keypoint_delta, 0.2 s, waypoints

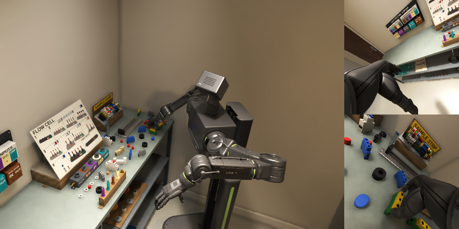R -46 1148 1779, 0 100 1, -89 0 45, 26, tips 13 12 105, 12 63 105, 5 37 60, -8 34 54, -18 33 49. L 61 842 798, 0 100 0, 98 0 21, 81, tips 13 10 103, 18 -89 104, 3 -90 105, -11 -90 102, -24 -88 86. Base. Camera 1193, 4 49 87, 100 -8 0

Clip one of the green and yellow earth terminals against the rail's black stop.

R500498500486500507513500493t501520496i502481495m500500497r500500498l501500498 L500500500
